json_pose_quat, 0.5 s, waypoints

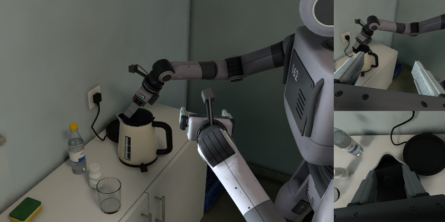R 635 -274 202, 56 -12 -82, -22 -98 -1, 50. L 391 88 411, 10 -97 -23, -99 -8 -8, 94. Camera 433 923 916, 5 -86 -51, -100 -7 1
{"right": {"position": [0.635, -0.274, 0.202], "rotation": [0.027, 0.948, -0.107, 0.300], "gripper": 0.050}, "left": {"position": [0.391, 0.088, 0.411], "rotation": [0.398, 0.559, -0.549, 0.477], "gripper": 0.094}}

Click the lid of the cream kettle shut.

{"right": {"position": [0.637, -0.276, 0.192], "rotation": [0.025, 0.949, -0.106, 0.296]}}
